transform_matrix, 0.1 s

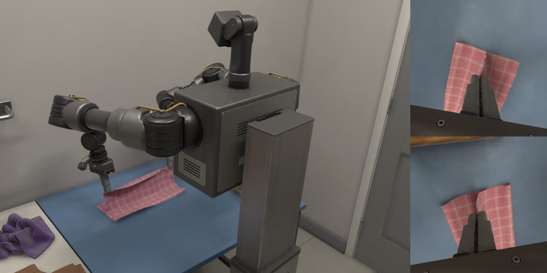R 540 -136 900, -20 7 -98, -98 -6 19, 2. L 528 183 905, -24 -7 -97, 97 4 -24, 2. Base. Camera -690 844 1755, 65 -63 -41, -68 -73 4
right matrix: 0.041 -0.980 -0.196 0.540 -0.996 -0.055 0.069 -0.136 -0.078 0.192 -0.978 0.900; gripper: 0.002
left matrix: -0.054 0.970 -0.238 0.528 0.997 0.039 -0.068 0.183 -0.056 -0.241 -0.969 0.905; gripper: 0.002
base: 0.000 0.000 0.000

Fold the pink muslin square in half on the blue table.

right matrix: 0.040 -0.978 -0.206 0.561 -0.997 -0.054 0.063 -0.137 -0.073 0.203 -0.976 0.873
left matrix: -0.056 0.964 -0.261 0.549 0.998 0.043 -0.053 0.185 -0.039 -0.263 -0.964 0.876; gripper: 0.000
